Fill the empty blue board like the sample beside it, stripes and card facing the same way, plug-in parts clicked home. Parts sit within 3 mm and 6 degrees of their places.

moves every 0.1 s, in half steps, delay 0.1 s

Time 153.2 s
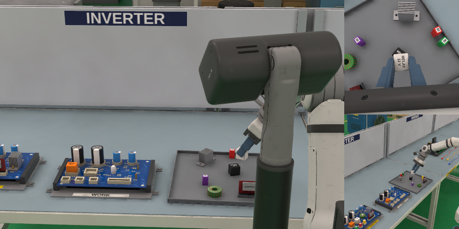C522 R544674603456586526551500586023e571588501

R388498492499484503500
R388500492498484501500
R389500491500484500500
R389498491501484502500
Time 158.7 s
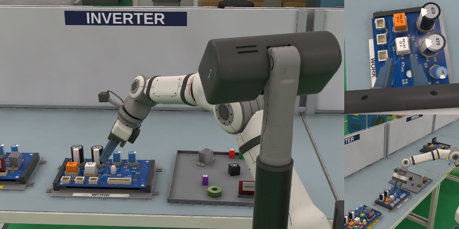C522 R454674593448585505511500599028e536603515

R611506467499536498500
R612510469501538497500
R612510469501538497500
R611508467499538498500
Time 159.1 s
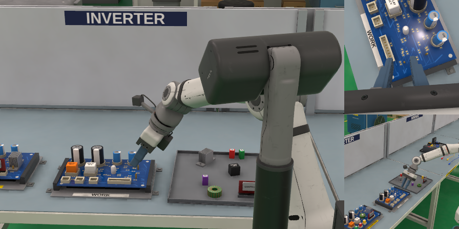C522 R476675587452586518535500594028e549591501

R609508468499538498500
R612508469499538498500
R612510469499538498500
R612510469499538498500
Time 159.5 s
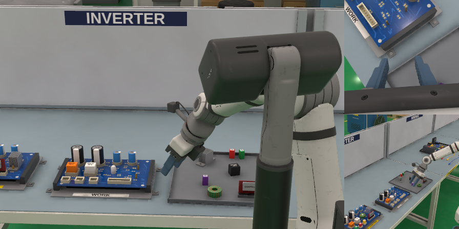C522 R499676580459586530559500581045e560585487

R610512470498536497500
R601520474498530497500
R587528481499520498500
R553532495499510498500
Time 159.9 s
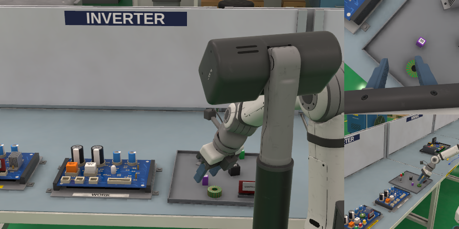C522 R521679574468586539577501564045e567582475

R521528502
R502518506
hold
hold
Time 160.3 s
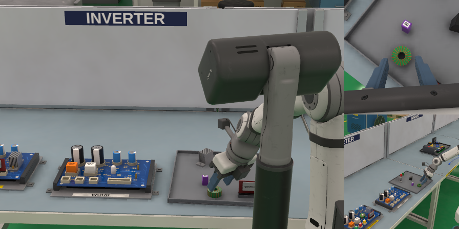C522 R528684574470587539580500560045e567582476

hold
R493512505502502499500
R491522508503502501500
R489528512
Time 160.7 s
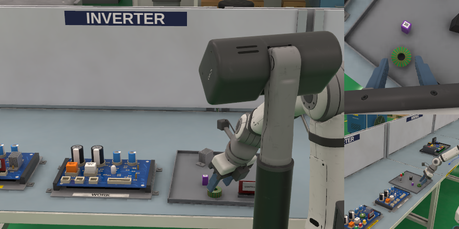C522 R528686574471587540580500559045e567582477

R491524511
R493516507
hold
hold
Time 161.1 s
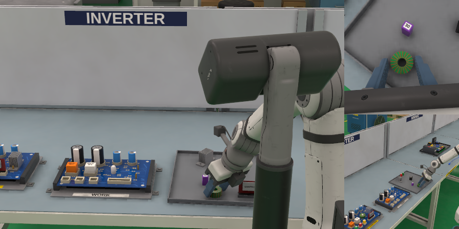C522 R526690576470586541580500559045e565583482

R500500500500500500460
R500500500500500500460
R500500500500500500460
R500500500500500500461
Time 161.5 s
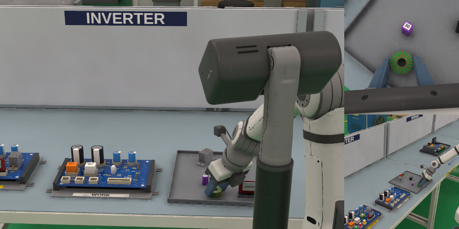C522 R526690576470586541580500559038e565583482

hold
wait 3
R500488500
R496474501
R476460507
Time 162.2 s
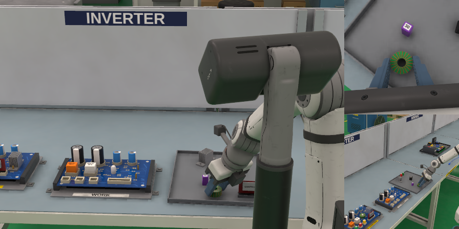C522 R526689576470586541581500559037e565583481

R450454515
R422458525500498500500
R404468527500496500500
R395478531
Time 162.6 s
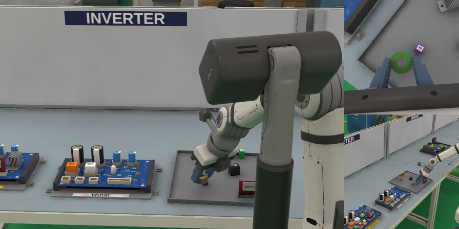C522 R514680580470587540580499560037e564583481

R393482532501496502500
R395482531
R395482531501496502500
R395482531500496500500
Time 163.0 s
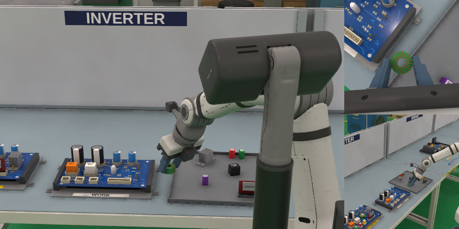C522 R493677586469586540579499562037e556586490

R395482531500496500500
R395484531501496502500
R397488530501496502500
R406498529
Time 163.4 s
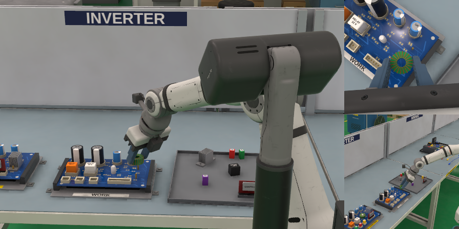C522 R471674593469587539577499564037e545591499

R419510524
R450520515
R477522506
R496514501
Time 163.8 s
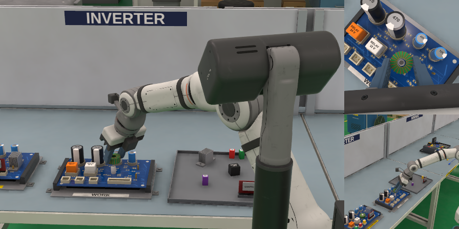C522 R457676597468587539577499564037e534598506

hold
hold
hold
R502502499
R503508498498500501500
